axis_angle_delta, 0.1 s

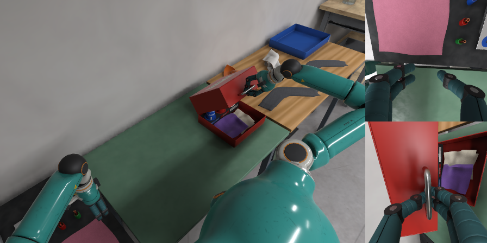R 420 -495 256, 66 2 -75, -75 1 -66, 0, tips 0 -3 143, 12 5 146, -12 3 146. L 451 274 160, 0 0 -100, 100 0 0, 40, tips 0 29 146, 12 -28 147, -12 -28 147. Base. Camera -43 319 948, 53 -48 -70, -69 -73 -2

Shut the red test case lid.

right position: -3.6 0.0 -4.2; rotation: 0.73 0.07 0.68 2.2; thumb: 0.0 0.6 -0.3; index: 0.0 -0.7 -0.3; middle: 0.0 -1.0 -0.5
left position: 0.0 0.0 0.0; gripper: 4.0; thumb: 0.0 0.1 -0.1; index: 0.0 0.0 0.0; middle: 0.0 -0.1 0.0
